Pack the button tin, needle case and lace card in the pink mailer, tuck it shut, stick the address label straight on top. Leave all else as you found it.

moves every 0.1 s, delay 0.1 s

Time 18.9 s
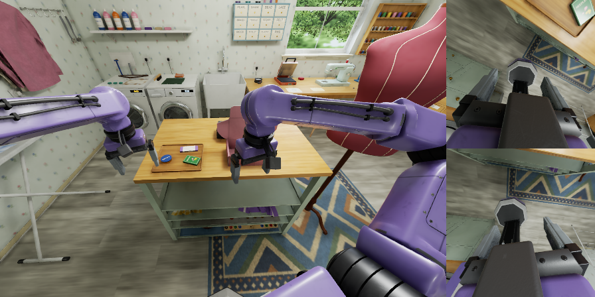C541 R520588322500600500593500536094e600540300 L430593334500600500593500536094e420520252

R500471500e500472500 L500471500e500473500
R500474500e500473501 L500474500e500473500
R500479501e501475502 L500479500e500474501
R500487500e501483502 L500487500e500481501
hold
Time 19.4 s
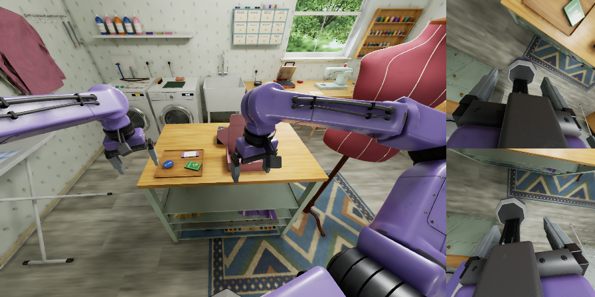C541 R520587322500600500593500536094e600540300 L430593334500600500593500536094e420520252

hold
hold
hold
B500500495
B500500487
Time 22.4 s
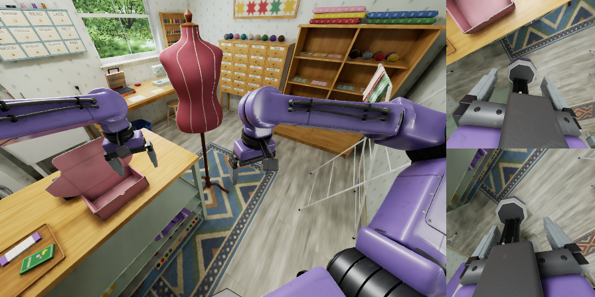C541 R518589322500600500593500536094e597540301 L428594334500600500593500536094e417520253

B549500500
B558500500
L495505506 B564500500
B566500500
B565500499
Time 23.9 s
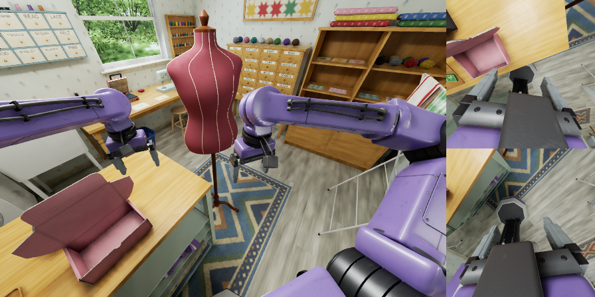C540 R519589325499600501593500536094e597541306 L429594337499600500593500536094e418522259

L499505508 B501500563
R500503503 L500502503 B500500571
B500500577
B500500581
R496500500 B500500582
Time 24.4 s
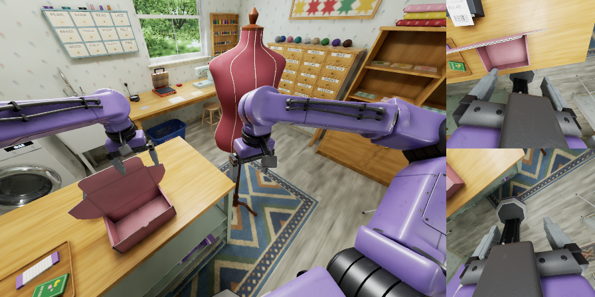C540 R518589325500600500593500536094e597541303 L428594336500600500593500536094e418522257

B500500580
B500500575
B500500569
B500500561
B500500549
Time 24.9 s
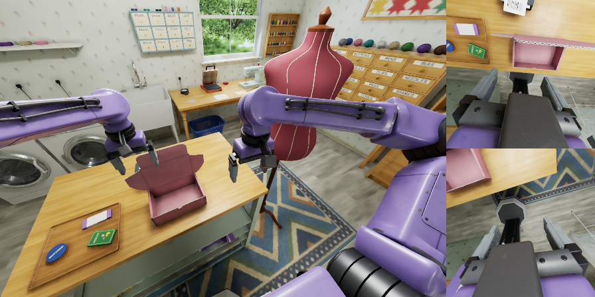C540 R518589325500600500593500536094e598541304 L428595336500600500593500536094e418522257

R500501500 L500501502 B501500536
B500500524
hold
R502502502 L503501503
R501501501
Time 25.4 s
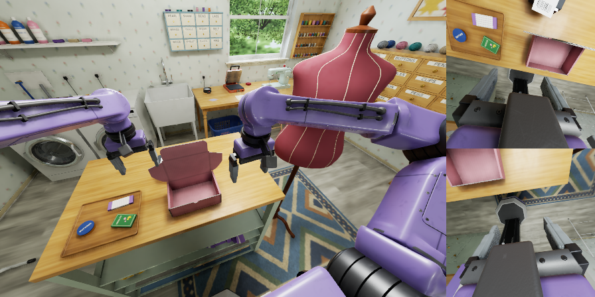C540 R519589325500600500593500536094e598541304 L429595336500600500593500536094e419522257

L500501502
hold
hold
hold
hold
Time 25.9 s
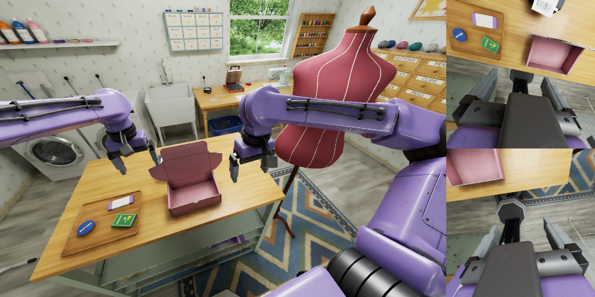C540 R519589325500600500593500536094e598541304 L429594336500600500593500536094e419522257

hold
hold
hold
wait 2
R499503502
R499503503
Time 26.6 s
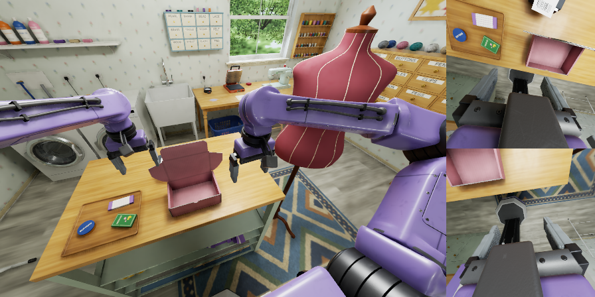C540 R519589325500600500593500536094e598541304 L429594336500600500593500536094e419522258

hold
hold
hold
hold
L492512498500493500500
L484523495500487501496
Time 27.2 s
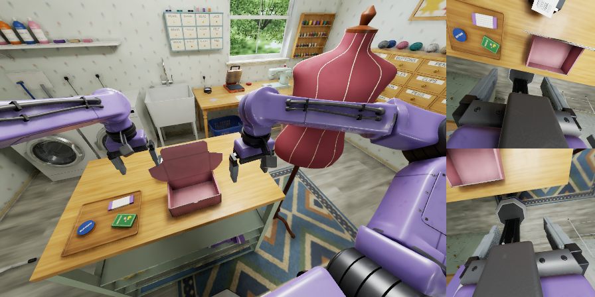C540 R519589325500600500593500536094e598541304 L429594336500600500593500536094e419522258

L476534492501480501500
L472539491501477502500
L471541491501475501500
L470541490501475502495
L471541490501475502500
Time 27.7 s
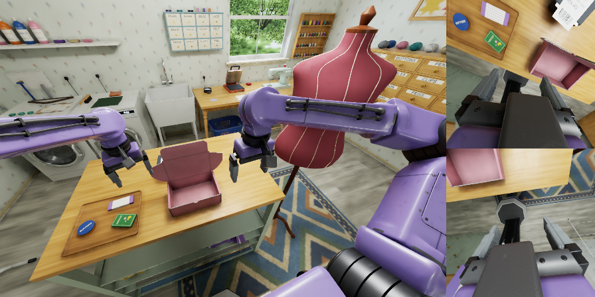C540 R519589325500600500593500536094e598541304 L421606333498600501581501558090e418522257

L471541490501475502500
L471542490501475502500
L470541490501475502496e497502502
L470541490501475502500e497504503
L471541490501475501500
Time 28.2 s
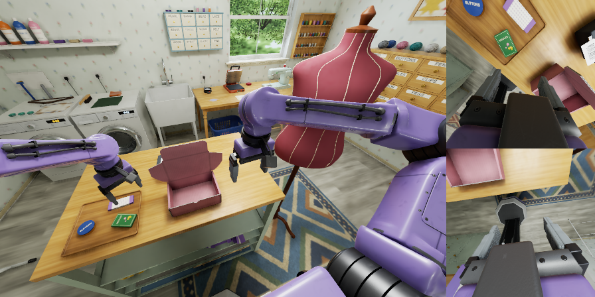C540 R519589325500600500593500536094e598541304 L409623328495600501555502583081e417524260

L471542490502475501500
L471542490501476502496
L474543491501476502500
L478544492501477502500
L485545495501480502500
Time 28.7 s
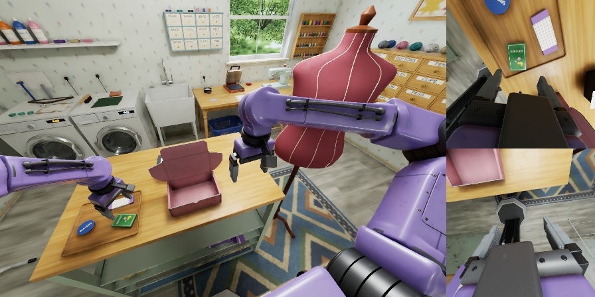C540 R519589325500600500593500536094e598541304 L397640323493600500522501597077e415530265

L490542498501484501500
L495530500
hold
hold
L500502501
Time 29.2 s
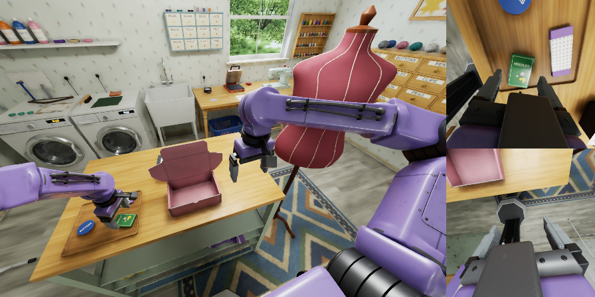C540 R519589325500600500593500536094e598541304 L393654321492600500501500600077e415538271

L500502501500500501500
hold
hold
hold
hold
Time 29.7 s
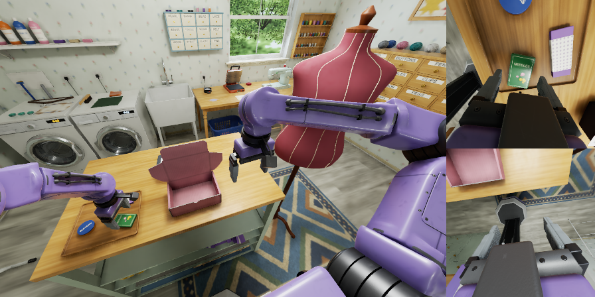C540 R519589325500600500593500536094e598541304 L393654321491600500501500600077e416538271

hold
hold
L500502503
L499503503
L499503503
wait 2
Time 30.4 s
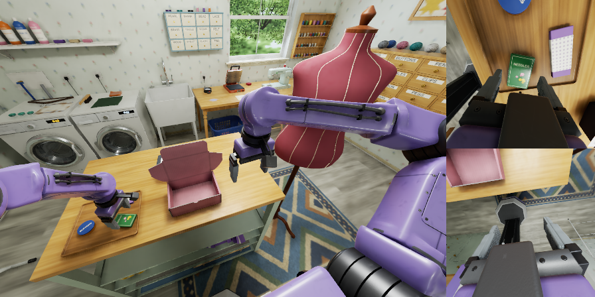C540 R519589325500600500593500536094e598541304 L393655322491600500501500600077e416538272

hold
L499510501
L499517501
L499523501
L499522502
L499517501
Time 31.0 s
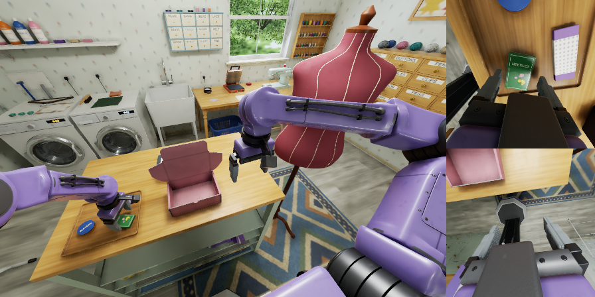C540 R519589325500600500593500536094e598541304 L393659322491600500501500600077e415541273

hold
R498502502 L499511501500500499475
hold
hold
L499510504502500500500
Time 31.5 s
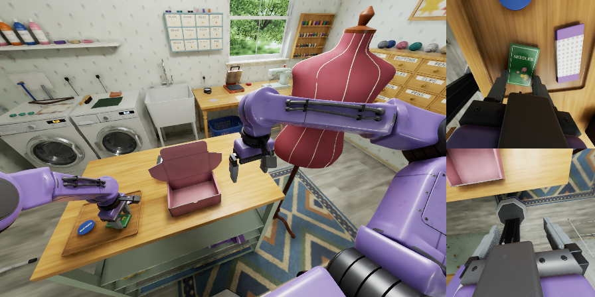C540 R519590326500600500593500536094e597541305 L392660322492600498502502600053e414543275

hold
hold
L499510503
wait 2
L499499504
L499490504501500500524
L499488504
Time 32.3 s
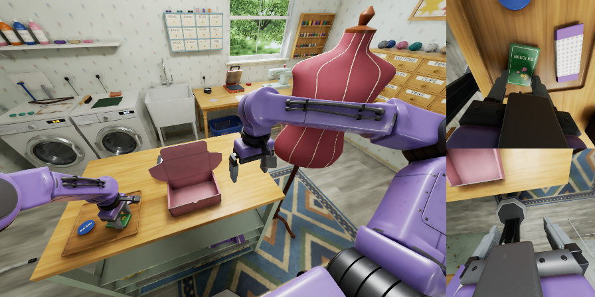C540 R519589325500600500593500536094e598541305 L392660322492600499502501600052e414543274

L499490503
hold
hold
hold
hold
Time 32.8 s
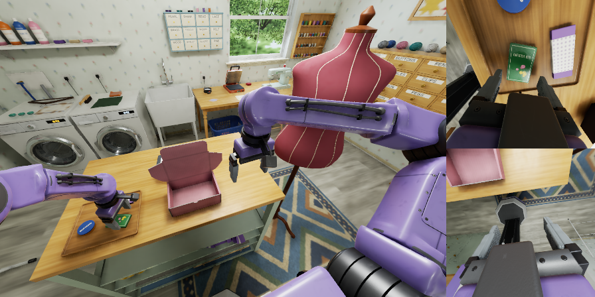C540 R519589325500600500593500536094e598541304 L392656322491600500502500600077e415540273

hold
hold
hold
L488502499500499500500
L477505498
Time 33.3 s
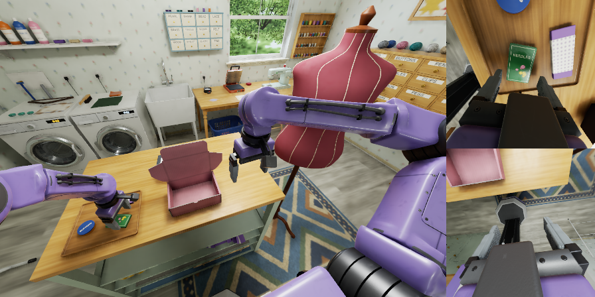C540 R519589325500600500593500536094e598541304 L392656322491600500502500600077e415540272

L477514498
L485522500
L494520501
hold
hold
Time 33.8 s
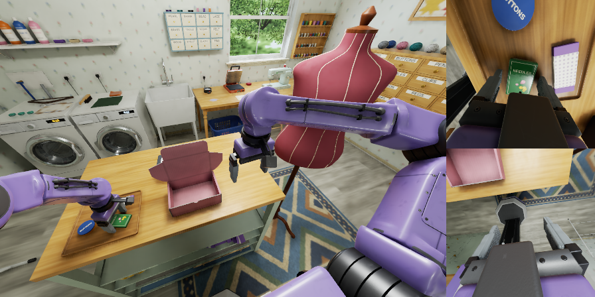C540 R519589325500600500593500536094e598541304 L386662321492600500501500600077e412544273

L500502502500500500475
hold
hold
hold
hold
L500502501500500500496
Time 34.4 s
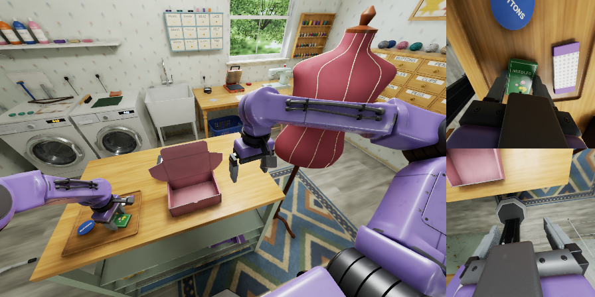C540 R519589325500600500593500536094e598541304 L386662321491600500501500600055e411545273

hold
hold
hold
L500487503e501483490
L503472504e504473485
L508460506500502500500e508466481
